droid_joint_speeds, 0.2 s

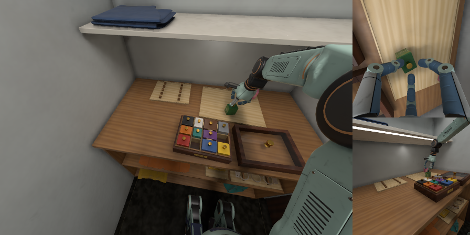R joints 4 18 87 7 44 31, 592 -25 103, 33 4 -94, 73 -64 23, 36, tips 0 -26 146, 22 13 146, -22 13 146. Torso joints 117. Base. Camera 66 222 560, 62 10 -78, 16 -99 0

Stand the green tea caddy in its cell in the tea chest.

[-0.05, 0.24, -0.51, -0.24, 0.70, -0.16, 0.81, 0.000, 0.021, -0.003, -0.008, -0.003, -0.001, 0.008, -0.005, -0.001, 0.000, 0.000, 0.000, 0.00]
